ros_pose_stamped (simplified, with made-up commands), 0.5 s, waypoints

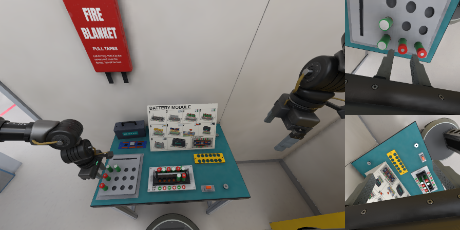R 373 -353 376, 0 0 -100, -96 28 0, 110. L 364 336 94, 0 0 -100, -100 -1 0, 32. Base. Head -2 45. Camera 131 -1 708, 71 -2 -70, -3 -100 0
right_pose: {position: {x: 0.3727, y: -0.3527, z: 0.3758}, orientation: {x: -0.602, y: 0.798, z: 0.001, w: 0.001}}
right_gripper: {position: 0.1100}
left_pose: {position: {x: 0.3645, y: 0.3361, z: 0.0944}, orientation: {x: 0.712, y: -0.702, z: 0.002, w: 0.001}}
left_gripper: {position: 0.0316}
base: {forward: 0.0000, left: 0.0000, turn_left: 0.000}
head: {pan: -0.030, tilt: 0.781}

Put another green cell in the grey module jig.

right_pose: {position: {x: 0.3737, y: -0.3542, z: 0.3751}, orientation: {x: -0.602, y: 0.798, z: 0.002, w: 0.001}}
left_pose: {position: {x: 0.3641, y: 0.3362, z: 0.0551}, orientation: {x: 0.713, y: -0.702, z: 0.001, w: 0.000}}
base: {forward: 0.0000, left: 0.0000, turn_left: 0.001}
